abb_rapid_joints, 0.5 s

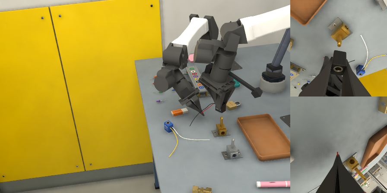R joints 43 61 42 70 46 -32, 354 109 873, -40 57 -72, -86 4 51, 0. L joints 16 -2 107 63 78 -46, 329 216 965, 13 -26 -96, 89 45 0, 22. Camera 773 1131 1607, -17 -84 -51, -97 25 -8
T_ROB_R: MoveAbsJ [42.8,60.7,41.9,70.0,46.4,-31.9], vmax, fine, tool0;
T_ROB_R: g_MoveTo 0.0;
T_ROB_L: MoveAbsJ [16.4,-2.3,107.3,63.3,78.0,-45.7], vmax, fine, tool0;
T_ROB_L: g_MoveTo 21.6;

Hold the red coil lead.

T_ROB_L: MoveAbsJ [16.4,-1.9,110.4,60.3,77.8,-45.9], vmax, fine, tool0;
T_ROB_L: g_MoveTo 11.4;
